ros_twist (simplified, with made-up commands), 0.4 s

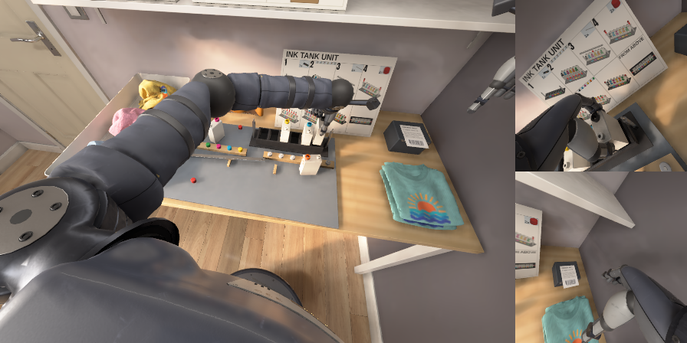R 701 -260 342, 0 0 -100, 89 -46 0, 96, tips 15 -12 123, 21 106 124, 4 106 125, -13 107 122, -28 104 102. L 697 65 128, 0 1 -100, -96 -28 0, 54, tips 15 -12 125, 24 -81 125, 7 -81 125, -10 -42 56, -22 -42 51. Base. Head 27 56. Camera 113 32 619, 50 25 -83, 46 -89 0

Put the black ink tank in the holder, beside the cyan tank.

right_twist: {linear: {x: 0.000, y: 0.000, z: 0.000}, angular: {x: 0.00, y: 0.00, z: 0.00}}
right_gripper: {position: 0.096}
right_thumb: {thumb_x: 0.000, thumb_y: 0.000, thumb_z: 0.000}
right_index: {index_x: 0.000, index_y: 0.000, index_z: 0.000}
right_middle: {middle_x: 0.000, middle_y: 0.000, middle_z: 0.000}
right_ring: {ring_x: 0.000, ring_y: 0.000, ring_z: 0.000}
right_little: {little_x: 0.000, little_y: 0.000, little_z: 0.000}
left_twist: {linear: {x: 0.004, y: -0.004, z: -0.006}, angular: {x: 0.00, y: 0.00, z: 0.00}}
left_gripper: {position: 0.039}
left_thumb: {thumb_x: 0.000, thumb_y: 0.000, thumb_z: 0.000}
left_index: {index_x: 0.000, index_y: 0.000, index_z: 0.000}
left_middle: {middle_x: 0.000, middle_y: 0.000, middle_z: 0.000}
left_ring: {ring_x: 0.000, ring_y: 0.000, ring_z: 0.000}
left_little: {little_x: 0.000, little_y: 0.000, little_z: 0.000}
cmd_vel: {linear: {x: 0.000, y: 0.000}, angular: {z: 0.000}}
head: {pan: 0.00, tilt: 0.00}
